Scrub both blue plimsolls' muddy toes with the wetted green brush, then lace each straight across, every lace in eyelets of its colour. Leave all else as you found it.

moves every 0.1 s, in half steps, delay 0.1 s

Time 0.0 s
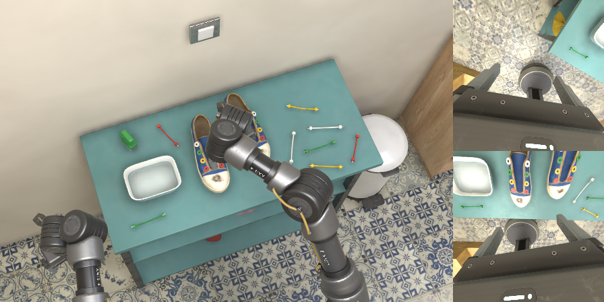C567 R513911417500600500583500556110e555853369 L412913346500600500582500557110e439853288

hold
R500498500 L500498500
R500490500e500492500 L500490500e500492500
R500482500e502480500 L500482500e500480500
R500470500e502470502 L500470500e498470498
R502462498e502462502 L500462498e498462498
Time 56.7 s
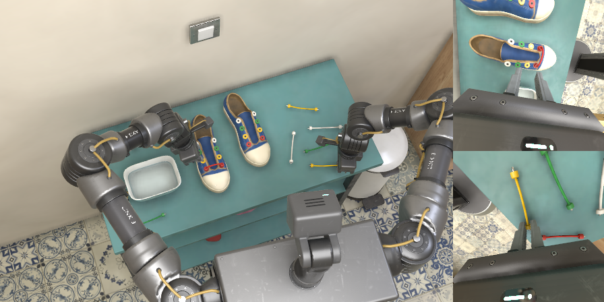C567 R600965431500600500506500600010e648858426 L490936428530595508526500403028e428842384

R442406501496496508500
R424410501497494512500
R406420500495492516500
R394428501495490520500e461460512
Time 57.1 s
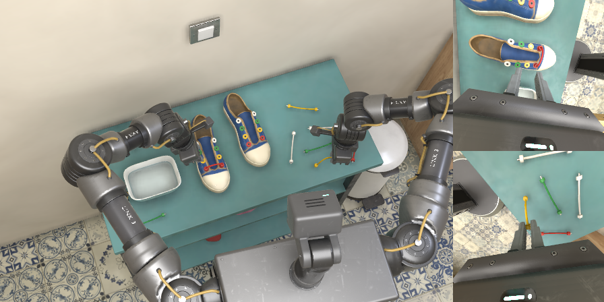C567 R590948431495600499504502600010e645847427 L490936428530595508526500403028e428842384

R390432501495488522500
R388432503497488524500
R388436501497488524500
R384440501497488524500
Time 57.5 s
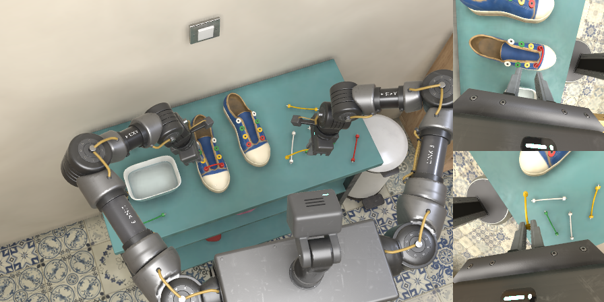C567 R569934431482598495496505600010e638841429 L490936428530595508526500403028e428842384

R382450501497488524500e448490510
R376460502497490526500e442496511
R374474502497490528500
R370484502497488528500
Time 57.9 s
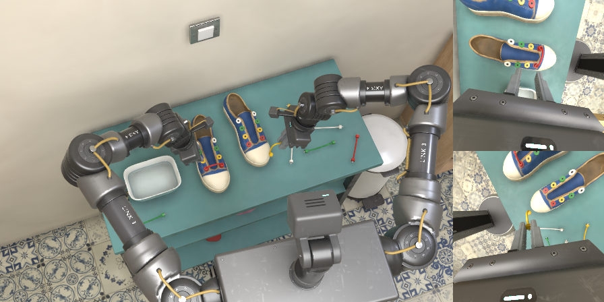C567 R543923432465593490486505599010e625839432 L490936428530595508526500403028e428842384

R372494500499488528500
R372496502499488528500
R382498501501490526500e440534507
R396498503501492524500e444530503
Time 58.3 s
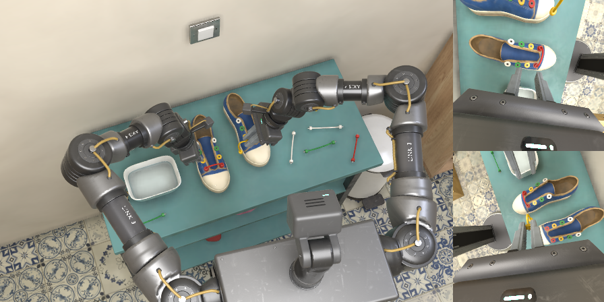C567 R522922432451586486478504598010e615845433 L490936428530595508526500403028e428842384

R422498502501496518500
R448498500501496514500
R474500499
R492500500
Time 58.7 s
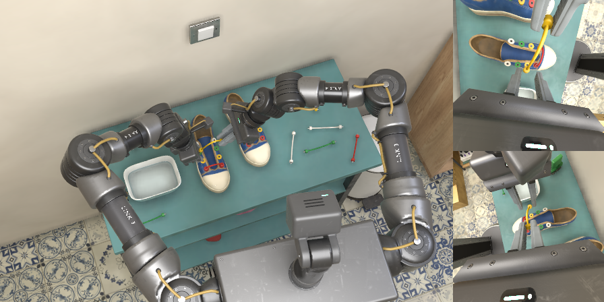C567 R505921432442580484474501596010e605850433 L490936428530595508526500403028e428842384

hold
hold
R500500500
hold
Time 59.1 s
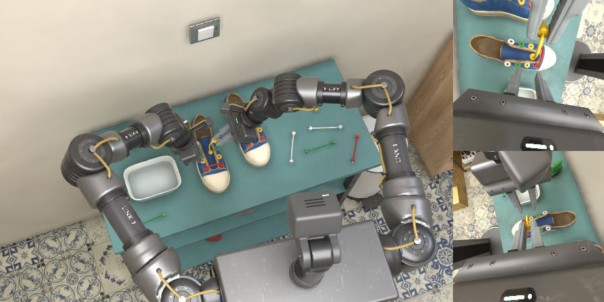C567 R504921432441579484473500596010e605850433 L490936428530595508526500403028e428842384

hold
hold
hold
hold
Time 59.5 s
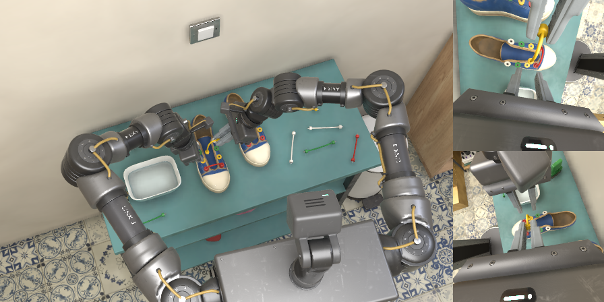C567 R504921432441579484473500596010e605850433 L490936428530595508526500403028e428842384

hold
hold
hold
L514500503498500502497
